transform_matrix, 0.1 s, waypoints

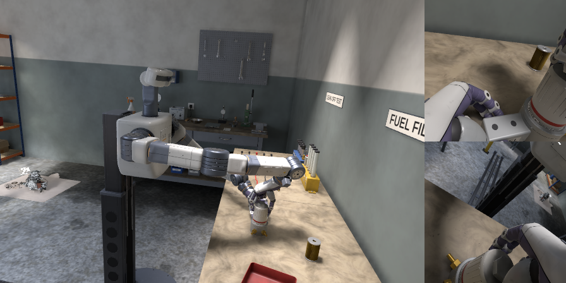R 597 -160 986, 1 1 -100, -99 16 -1, 50, tips 15 14 124, 24 79 125, 5 80 125, -10 42 56, -22 42 51. L 596 -80 902, 1 -76 -64, -100 -1 0, 28, tips 15 -26 124, 24 -68 125, 6 -68 125, -10 -43 56, -22 -42 51. Base. Camera 515 -1205 1531, -13 96 -26, 99 15 7
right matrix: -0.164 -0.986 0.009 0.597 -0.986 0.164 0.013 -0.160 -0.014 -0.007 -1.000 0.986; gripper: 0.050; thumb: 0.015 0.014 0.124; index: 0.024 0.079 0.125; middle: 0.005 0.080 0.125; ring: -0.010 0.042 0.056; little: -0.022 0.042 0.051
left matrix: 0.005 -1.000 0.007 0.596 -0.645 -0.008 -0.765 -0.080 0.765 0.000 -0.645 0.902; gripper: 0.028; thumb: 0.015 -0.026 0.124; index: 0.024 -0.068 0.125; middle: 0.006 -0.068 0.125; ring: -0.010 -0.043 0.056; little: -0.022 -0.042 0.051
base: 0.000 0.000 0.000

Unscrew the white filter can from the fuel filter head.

right matrix: 0.105 -0.995 0.000 0.596 -0.995 -0.105 -0.001 -0.160 0.001 0.000 -1.000 0.986; gripper: 0.036; thumb: 0.016 0.049 0.115; index: 0.022 0.061 0.122; middle: 0.006 0.062 0.120; ring: -0.011 0.042 0.056
left matrix: 0.004 -1.000 0.002 0.596 -0.645 -0.005 -0.764 -0.081 0.764 0.002 -0.645 0.901; gripper: 0.014; thumb: 0.015 -0.059 0.111; index: 0.022 -0.052 0.120; middle: 0.006 -0.054 0.119; ring: -0.011 -0.042 0.056; little: -0.021 -0.041 0.052
